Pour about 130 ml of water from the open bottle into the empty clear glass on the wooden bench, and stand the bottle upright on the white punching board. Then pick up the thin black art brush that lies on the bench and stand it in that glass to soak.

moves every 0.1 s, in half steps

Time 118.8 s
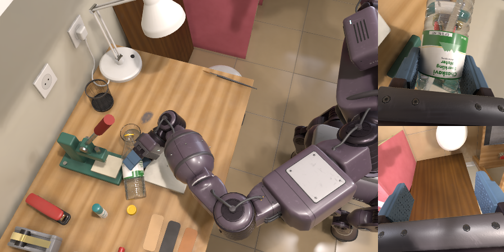C562 R573685512501600500469500405094e656653531 L455739337431537438473407475059e528704291

hold
hold
hold
hold
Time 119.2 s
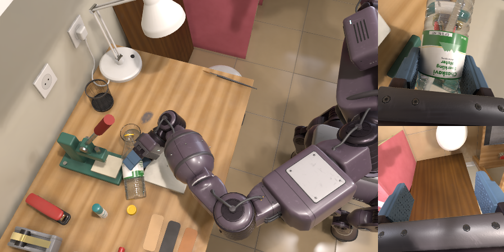C562 R573685512500600500469500405094e656653531 L455739337431537438473407475059e528704291

hold
L500498500500500500500
L504496499506498501500
L510490500511496504500
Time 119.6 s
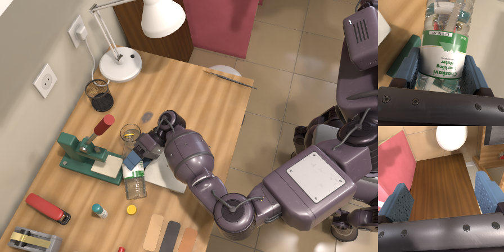C562 R573685512501600500469500405094e656653531 L455739337431538438473407473059e529704291

L517484502519494508500
L522480503527492510500
L527480502533490510500
L527478502534490512500
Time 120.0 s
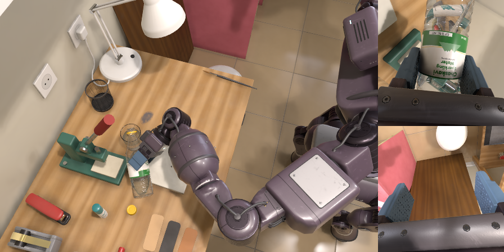C562 R573685512501600500469500405094e656653531 L460735337432546443482414452059e531704287

L526480505534492515500
L526484505534492515500
L525486504534490515500
L525486504532490513500e513492478
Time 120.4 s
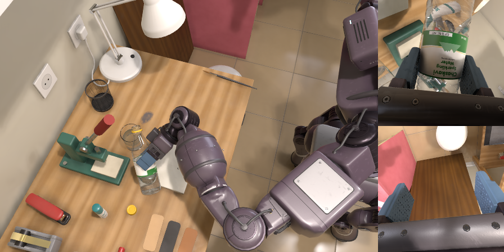C562 R573685512501600500469500405094e656653531 L466732338431553451494428431059e534704282

L525488504532492513500
L527488502534492515500
L527490502534490515500
L526492501534490515500
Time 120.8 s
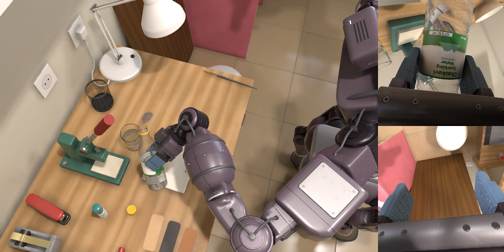C562 R573685512501600500469500405094e656653531 L471730339428557460506447415059e537703277

L527494502534490515500
L527494500532490513500
L527494500532490513500
L529494498534490515500
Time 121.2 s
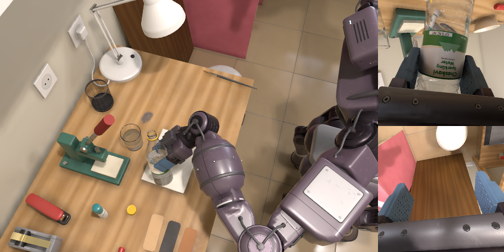C562 R573685512500600500469500405094e656653531 L477729339425559469517471406059e541703272

L530494500534492515500
L530494500534492515500
L527502500528494511500e522488476
L520512500522494509500e517492480
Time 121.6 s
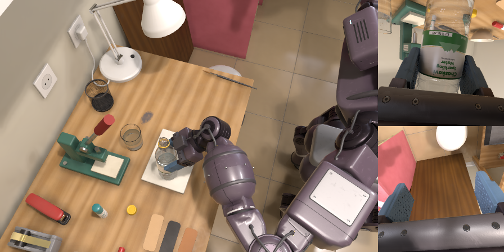C562 R573685512500600500469500405094e656653531 L483729339421558478523495403059e546701267

L512522499514496505500
L506526501507498502500
L502522499
L500512500
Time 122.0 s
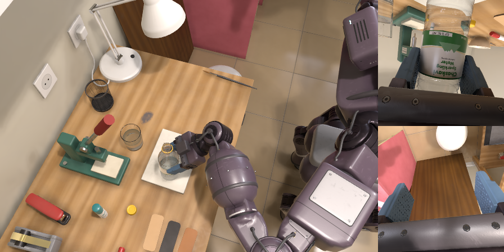C562 R573685512501600500469500405094e656652531 L484734338421557479525500403059e547703265

hold
hold
hold
hold
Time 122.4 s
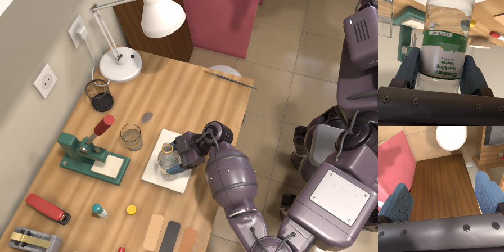C562 R573685512501600500469500405094e656652531 L484734339421557479525500403059e547703265

hold
hold
hold
L500504500502500499527
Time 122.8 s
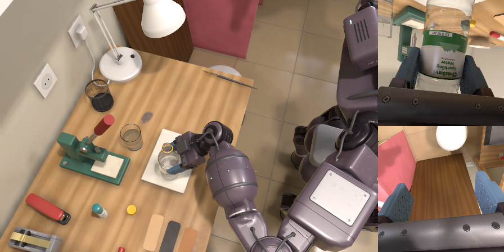C562 R573685512501600500469500405094e656652531 L484734339421557479525500403059e547703265

hold
hold
L500504500500502500500
L500500500
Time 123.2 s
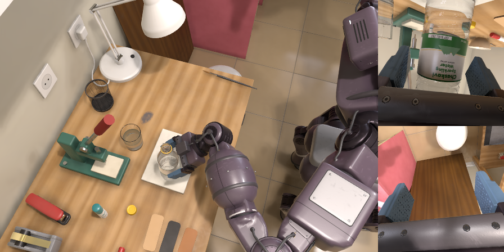C562 R573685512501600500469500405094e656653531 L484734338421557480524500403086e548703265

hold
hold
hold
hold
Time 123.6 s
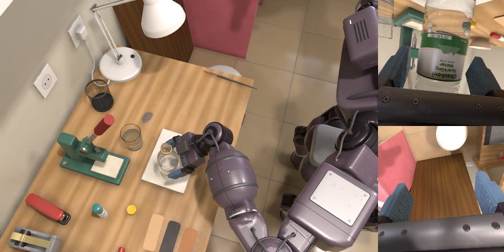C562 R573685512501600500469500405094e656653531 L484734339421557480524500403086e548703265

hold
L512494503
L527490510
L548484521499500496500
